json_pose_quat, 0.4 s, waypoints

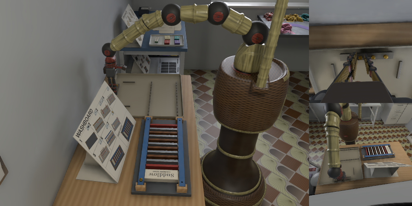R 815 122 46, 0 -1 -100, 24 -97 1, 24. Base. Camera 154 1376 950, 24 -77 -59, -96 -29 -1
{"arm": {"position": [0.815, 0.122, 0.046], "rotation": [0.003, 0.992, 0.123, 0.001], "gripper": 0.024}, "base": [0.000, 0.000, 0.000]}

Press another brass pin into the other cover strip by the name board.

{"arm": {"position": [0.815, 0.121, 0.044], "rotation": [0.002, 0.992, 0.123, 0.001], "gripper": 0.000}}
